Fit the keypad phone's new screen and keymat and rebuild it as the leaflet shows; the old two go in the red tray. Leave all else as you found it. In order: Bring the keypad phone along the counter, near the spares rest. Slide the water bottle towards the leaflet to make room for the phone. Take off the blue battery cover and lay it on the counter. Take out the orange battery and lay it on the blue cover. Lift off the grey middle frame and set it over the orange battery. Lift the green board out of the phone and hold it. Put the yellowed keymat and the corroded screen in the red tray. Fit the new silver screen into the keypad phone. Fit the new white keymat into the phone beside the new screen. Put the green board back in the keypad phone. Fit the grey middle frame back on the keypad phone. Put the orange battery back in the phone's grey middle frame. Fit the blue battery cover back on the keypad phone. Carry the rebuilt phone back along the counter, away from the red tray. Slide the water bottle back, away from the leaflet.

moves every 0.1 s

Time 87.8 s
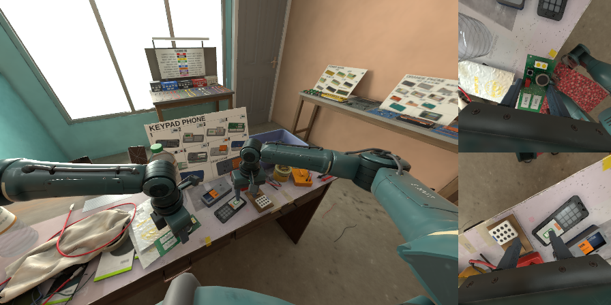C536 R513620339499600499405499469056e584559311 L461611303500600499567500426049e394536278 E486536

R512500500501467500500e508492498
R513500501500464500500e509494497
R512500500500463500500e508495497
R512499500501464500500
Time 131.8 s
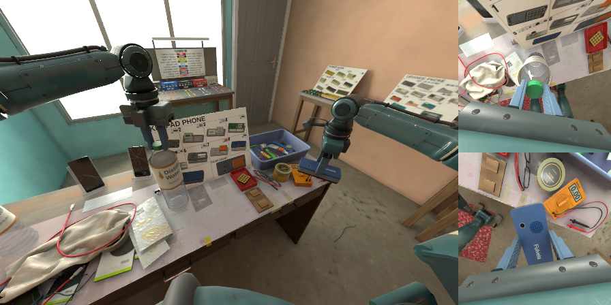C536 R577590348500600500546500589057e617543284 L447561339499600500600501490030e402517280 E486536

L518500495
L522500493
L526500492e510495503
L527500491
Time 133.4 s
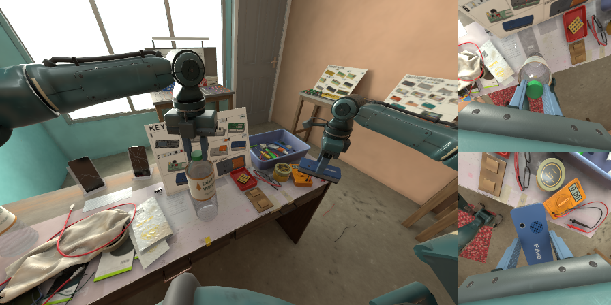C536 R577590348500600500546500589057e617543284 L475563331500600500600500490030e416515285 E486536

L500503500e499497498
L500503500e499497498
Le500500500
hold
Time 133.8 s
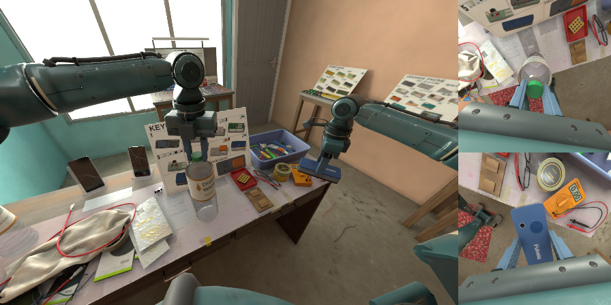C536 R577590349500600500546500589057e617543284 L475564331500600500600500490030e416515285 E486536

hold
hold
L500501500500500500520
hold
hold
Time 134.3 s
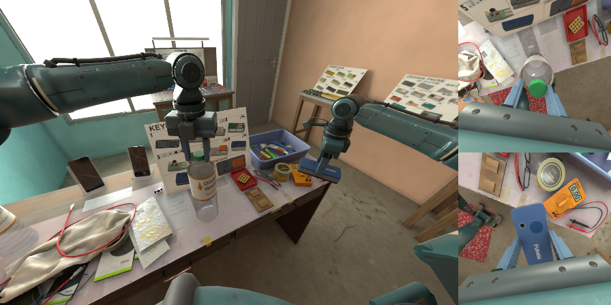C536 R577590348500600500546500589057e617543284 L475564331500600500600500490046e416515285 E486536

hold
hold
hold
L500498500
L500494500
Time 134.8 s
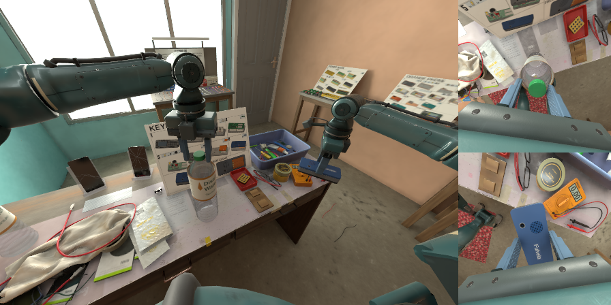C536 R577590348500600500546500589057e617543284 L475564331500600500600500490050e416515285 E486536

L500489500
L500483500
L500480498500500500510
L499480492
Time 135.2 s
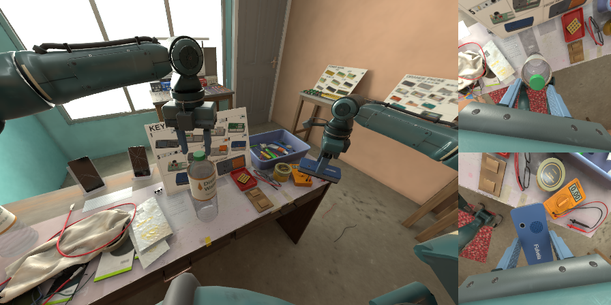C536 R577590348500600500546500589057e617543284 L475557330500600500600500490056e417512284 E486536

L498482485
L497489473
L496496463e479491487
L495499460
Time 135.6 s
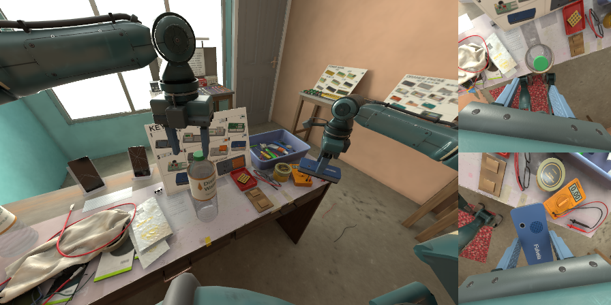C536 R577590348500600500546500589057e617543284 L474552319500600500600500490060e411508280 E486536

L495500462500500500500
L497500472
L498500482
L499501492
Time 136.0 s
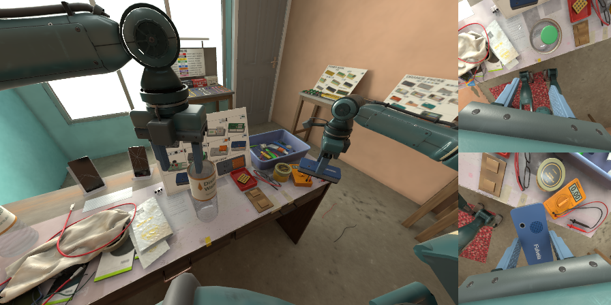C536 R577590349500600500546500589057e617543284 L473552307500600501600500490060e405507276 E486536

hold
L500500500
hold
hold
B494503504
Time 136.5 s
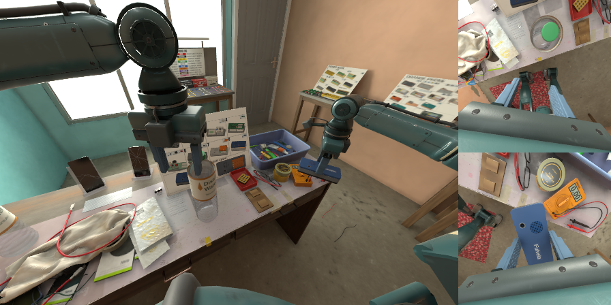C536 R577590348500600500546500589057e617543284 L472553306500600500600500490060e404507276 E486536

B485509510
B474515516
B464520522
B455523527
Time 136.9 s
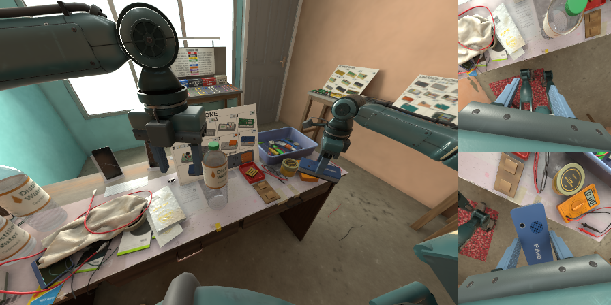C536 R577590348500600500546500589057e618543285 L472553306500600500600500490060e406507280 E486536

B449526531
B446528533
L500500499 B444530535
B445529534
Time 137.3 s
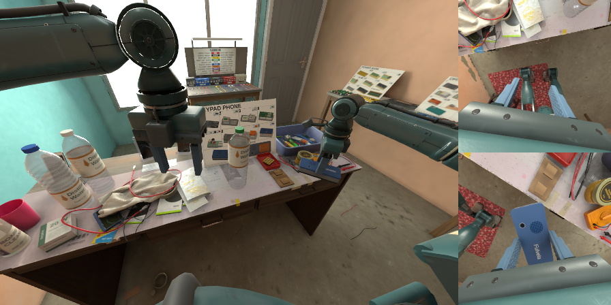C536 R577590348501600500546500589057e619543286 L473553306500600500600500490060e406507281 E486536

B447528532
B453525529
B460521525
B469516520
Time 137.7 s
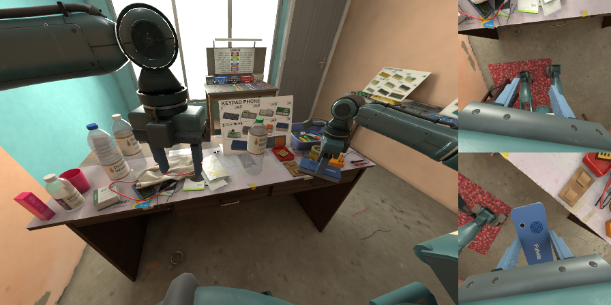C536 R577590349501600500546500589057e618543286 L473553306500600500600500490060e406507279 E486536

B478511514
B489506507
B498503507
B501505517
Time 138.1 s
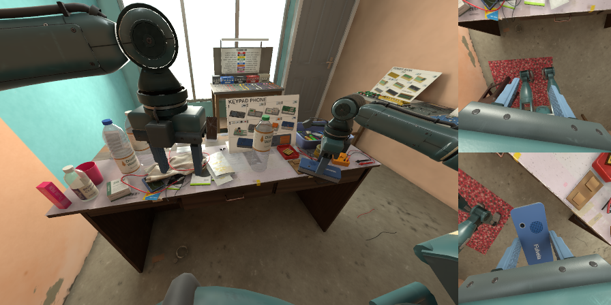C536 R577590348500600500546500589057e617543283 L472553306500600500600500490060e405507277 E486536

B500510533
B499515549
B499518560
B498520565
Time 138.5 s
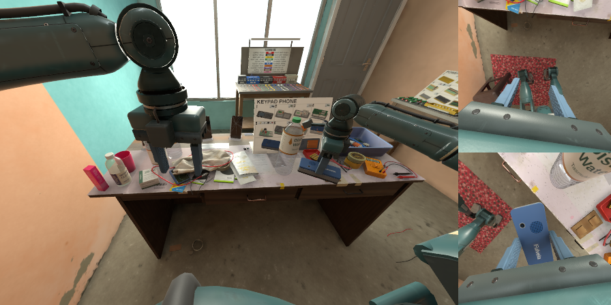C536 R577590348500600500546500589057e620543281 L473553306500600500600500490060e407507279 E486536

B498520566
B498519562
B499516554
B499512542
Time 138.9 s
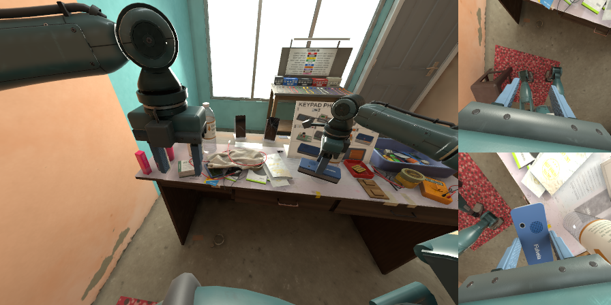C536 R577590348501600500546500589057e619543282 L473553306500600500600500490060e406507278 E486536

B500507526
B500503510
B501500501
hold
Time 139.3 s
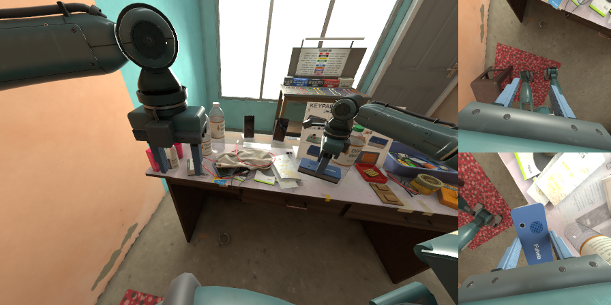C536 R577590349500600500546500589057e617543284 L473553306500600500600500490060e404507276 E486536

B503499501
B504500502
B505500502
B506500502
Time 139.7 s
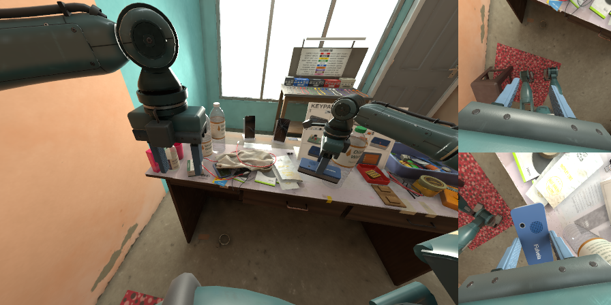C536 R577590348500600500546500589057e617543284 L473553306500600500600500490060e405507276 E486536

B507500502
B508500503
B508499503
B509499503
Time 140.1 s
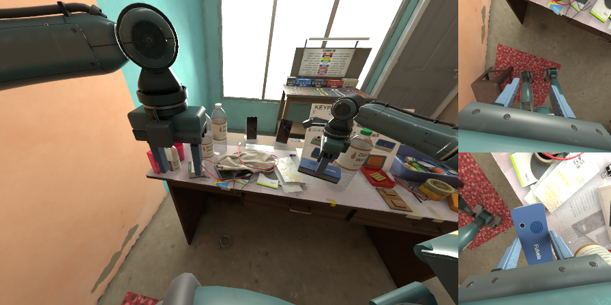C536 R577590348500600500546500589057e617543284 L473553306500600500600500490060e405507276 E486536

B509499503
B510499504
B510499504
B510500504
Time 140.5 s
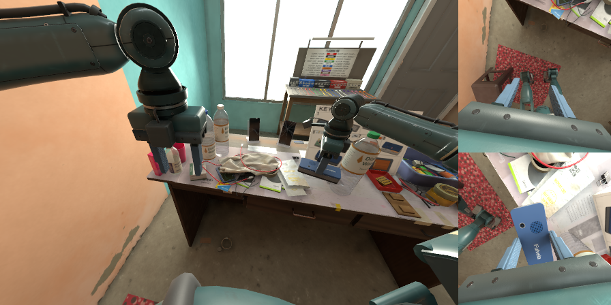C536 R577590348500600500546500589057e617543283 L473553306500600500600500490060e405507276 E486536

B510500503
B511499503
B511499504
B510499504
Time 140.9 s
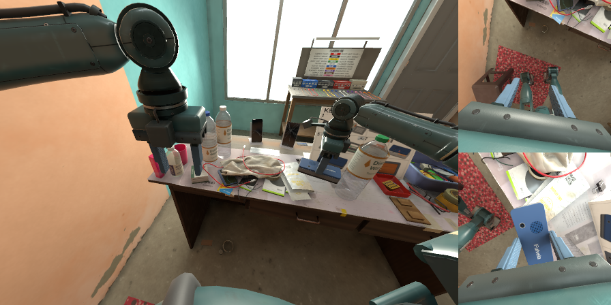C536 R577590348500600500546500589057e617543283 L473553306500600500600500490060e404507276 E486536

B509500503
B509500503
B509499503
B508499503
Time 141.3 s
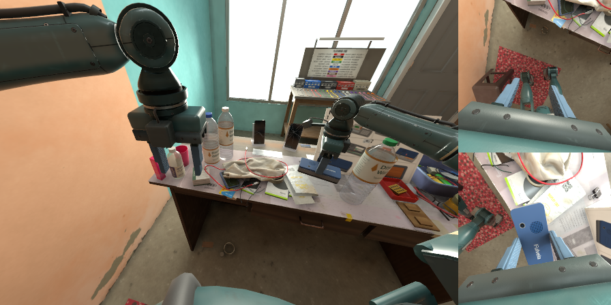C536 R577590348500600500546500589057e617543284 L473553306500600500600500490060e405507276 E486536

B507500503
B506500502
B505499502
B504499501
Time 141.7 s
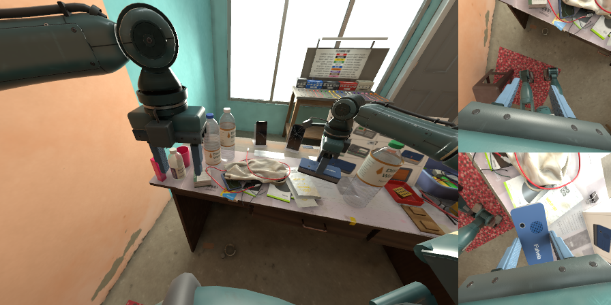C536 R577590348500600500546500589057e617543284 L473553306500600500600500490060e404507276 E486536

B503500501
B502500501
hold
B504500501
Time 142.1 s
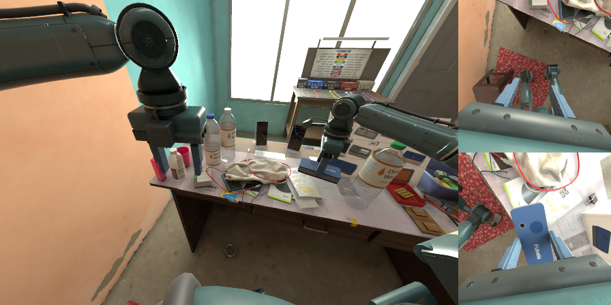C536 R577590349500600500546500589057e617543284 L473553306500600500600500490060e404507276 E486536

B513499504
B525499509
B536498513
B546497516
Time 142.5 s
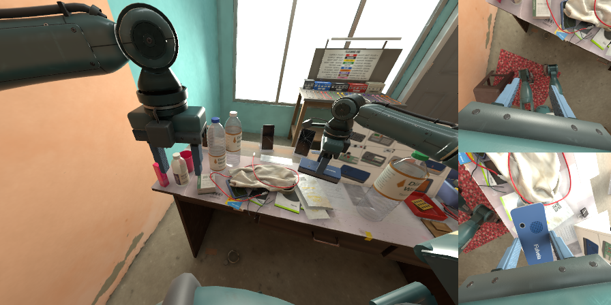C536 R577590349500600500546500589057e618543281 L473553306500600500600500490060e405507275 E486536

B554497519
B560497521
B563497522
B563497522
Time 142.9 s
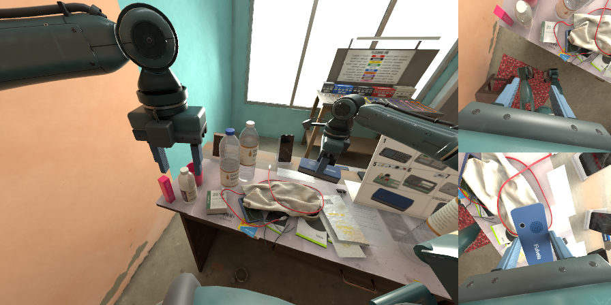C536 R577590348500600500546500589057e618543280 L473553306500600500600500490060e406507273 E486536

B561497521
B556497520
B549497518
B541498515
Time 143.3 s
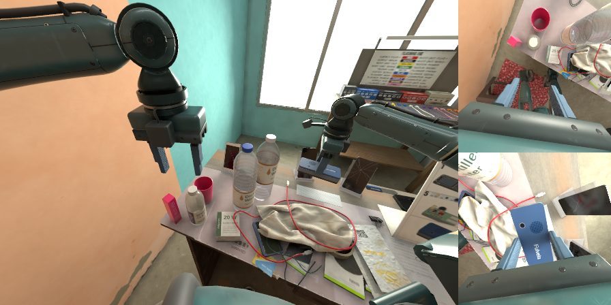C536 R577590348500600500546500589057e618543281 L473553306500600500600500490060e405507274 E486536

B531498511
B519499507
B508500503
hold
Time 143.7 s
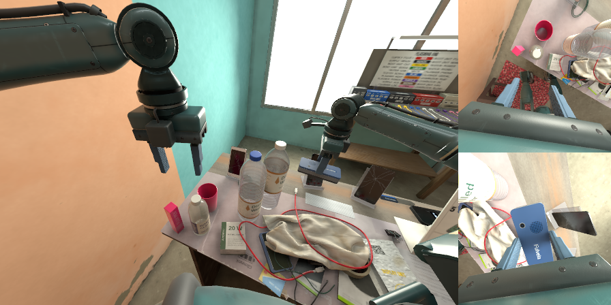C536 R577590348500600500546500589057e617543284 L473553306500600500600500490060e404507276 E486536

hold
hold
hold
hold
hold
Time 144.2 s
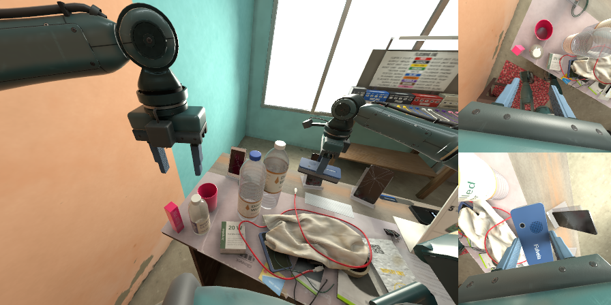C536 R577590348500600500546500589057e617543284 L473553306500600500600500490060e404507276 E486536

R495500505
R489500511
R481501518
R473502525
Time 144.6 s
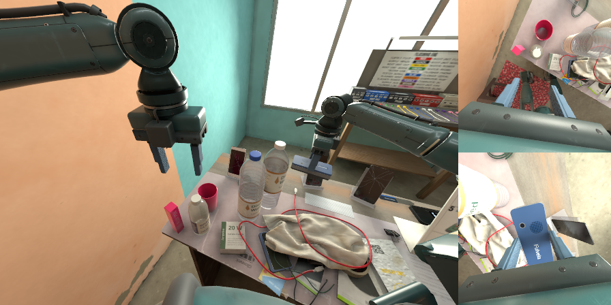C536 R570590354500600500546500589057e613544290 L473553306500600500600500490060e404507276 E486536

R467504533
R463507537
R464516538501495500500
R468524538501491500500
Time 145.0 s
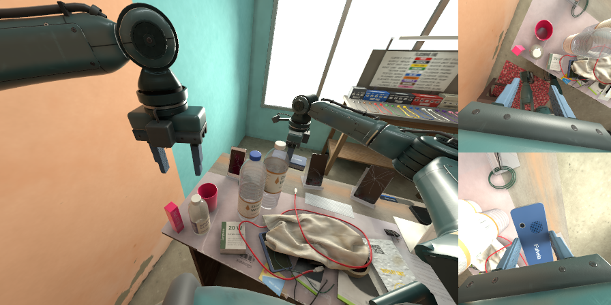C536 R555596370500600500542500591057e598546305 L473553306500600500600500490060e405507276 E486536

R473530535501490500500e460507525
R477531530501490500500
R484528522501493500500
R490527514501496499500
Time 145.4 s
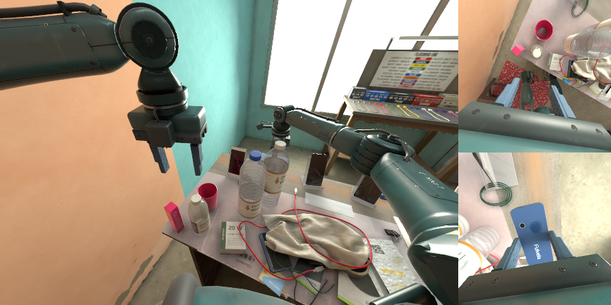C536 R546609382500600500531500595057e582550314 L473553306500600500600500490060e405507276 E486536

R494527508
R497527504
R499524502
R500521501
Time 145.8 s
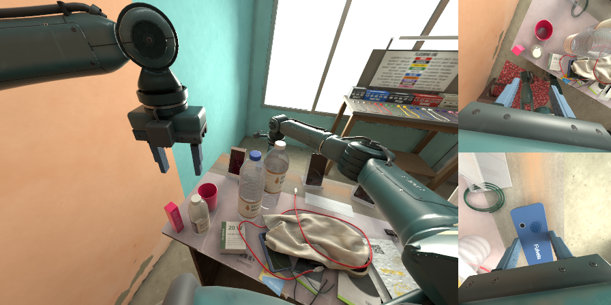C536 R544620383501600500530500596057e576555315 L473553306500600500600500490060e404507276 E486536

R500515500
R501509500
R501505500
R500504500
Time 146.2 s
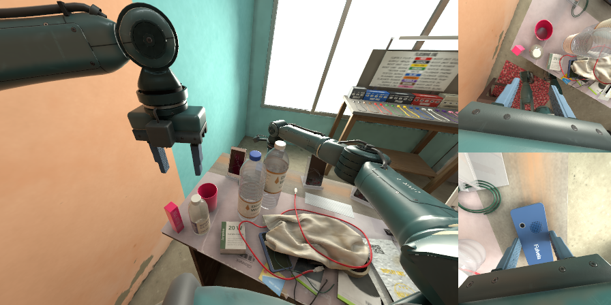C536 R545624383501600500530500596057e575558315 L473553306500600500600500490060e404507276 E486536

R500503500
R500502500
hold
hold
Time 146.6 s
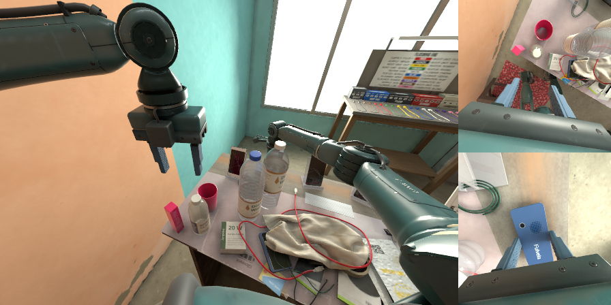C536 R545625383501600500530500596057e575558315 L473553306500600500600500490060e404507276 E486536

R500501500500500501513
hold
hold
hold
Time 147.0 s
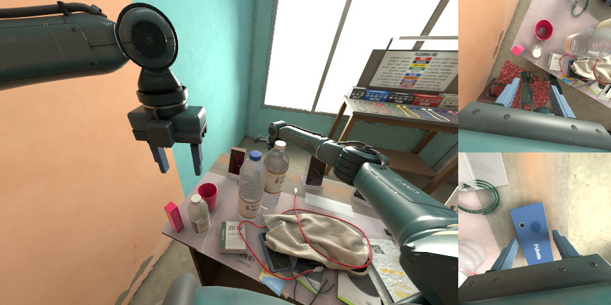C536 R545625383500600500530500596070e575558315 L473553306500600500600500490060e404507276 E486536

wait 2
R500497500
R500492500
R500487500
R500484500
